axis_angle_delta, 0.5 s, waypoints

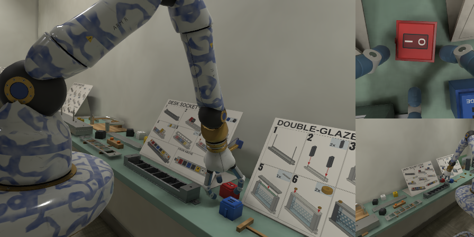R 556 -41 39, 39 8 -92, -40 -89 -24, 63, tips 0 -40 147, 35 20 147, -34 19 147. Base. Camera 68 -515 338, 53 84 -15, 85 -52 10

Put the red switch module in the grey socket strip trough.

position: 0.6 0.0 4.3; rotation: -0.44 -0.26 0.86 13.9; gripper: 7.0; thumb: 0.0 -0.2 0.0; index: 0.2 0.1 0.0; middle: -0.3 0.2 0.0
